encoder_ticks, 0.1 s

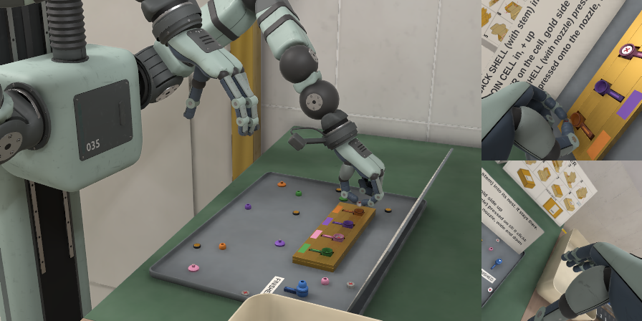R joints 154 26 57 84 72 -26 -36, 529 -190 278, 0 0 -100, 100 0 0, 81, tips 13 -10 103, 18 89 104, 3 90 105, -11 90 102. L joints 134 20 36 99 38 1 -15, 586 157 30, -1 0 -100, -100 1 1, 1, tips 14 -28 90, 15 -47 92, 6 -36 59, -8 -35 51. Torso joints 518. Base. Camera 1019 -879 549, -52 78 -36, 84 55 -1
3795,2349,2698,2999,2873,1756,1641,81,13,-10,103,18,89,104,3,90,105,-11,90,102,3569,2276,2462,3173,2483,2054,1877,1,14,-28,90,15,-47,92,6,-36,59,-8,-35,51,518,0,0,2048

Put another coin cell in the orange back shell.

3796,2349,2698,2999,2873,1756,1641,81,13,-10,103,18,89,104,3,90,105,-11,90,102,3566,2261,2470,3170,2487,2053,1890,0,15,-31,89,15,-45,91,6,-36,58,-8,-35,51,518,0,0,2048
